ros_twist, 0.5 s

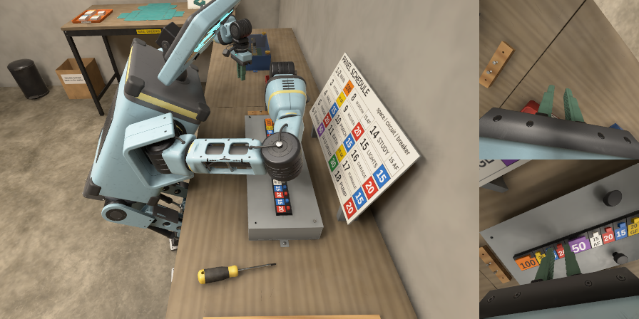R 458 -127 969, 0 1 -100, -35 -94 0, 20. L 426 289 976, -1 0 -100, -28 96 0, 20. Base. Camera 160 -884 1565, 15 72 -68, 97 -23 -2

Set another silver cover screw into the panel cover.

right_twist: {linear: {x: 0.014, y: 0.293, z: -0.002}, angular: {x: 0.01, y: -0.02, z: 1.72}}
right_gripper: {position: 0.020}
left_twist: {linear: {x: 0.000, y: 0.000, z: 0.000}, angular: {x: 0.00, y: 0.00, z: 0.00}}
left_gripper: {position: 0.020}
cmd_vel: {linear: {x: 0.000, y: 0.000}, angular: {z: 0.000}}
